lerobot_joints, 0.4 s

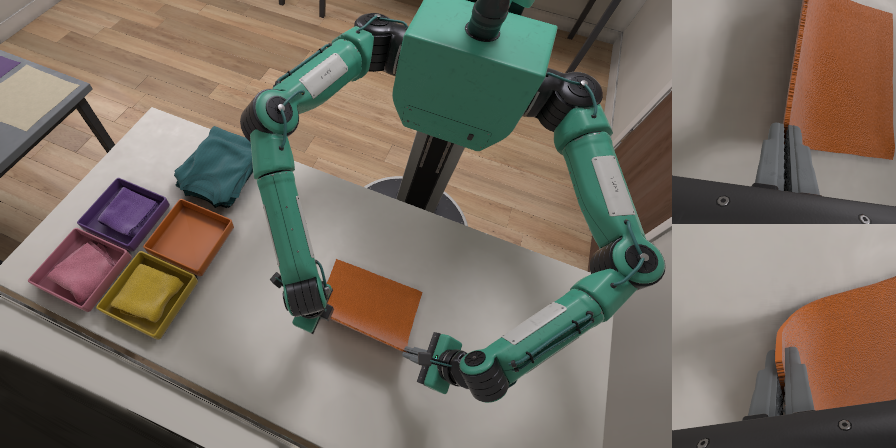R joints 98 15 -125 64 -57 70 -52, 694 -118 75, -18 6 -98, -98 1 18, 3. L joints 81 31 -92 66 122 -69 -61, 701 118 103, -14 -58 -80, -98 0 17, 2. Torso joints 610. Base. Camera 974 8 1049, -47 -17 -86, -40 92 4
{"right_j1.pos": 98.1, "right_j2.pos": 15.0, "right_j3.pos": -125.5, "right_j4.pos": 63.7, "right_j5.pos": -56.5, "right_j6.pos": 70.3, "right_j7.pos": -52.1, "right_grip.pos": 3, "left_j1.pos": 81.2, "left_j2.pos": 30.7, "left_j3.pos": -92.5, "left_j4.pos": 66.3, "left_j5.pos": 121.9, "left_j6.pos": -69.1, "left_j7.pos": -60.6, "left_grip.pos": 2, "t1.pos": 610.1, "forward.pos": 0.0, "left.pos": 0.0, "turn_left.pos": 0.0}

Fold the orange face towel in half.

{"right_j1.pos": 102.1, "right_j2.pos": 19.6, "right_j3.pos": -125.7, "right_j4.pos": 76.4, "right_j5.pos": -63.7, "right_j6.pos": 63.1, "right_j7.pos": -43.7, "right_grip.pos": 3, "left_j1.pos": 82.6, "left_j2.pos": 36.6, "left_j3.pos": -92.9, "left_j4.pos": 78.8, "left_j5.pos": 116.9, "left_j6.pos": -62.1, "left_j7.pos": -56.7, "left_grip.pos": 3, "t1.pos": 610.7, "forward.pos": -0.1, "left.pos": 0.1, "turn_left.pos": 0.0}
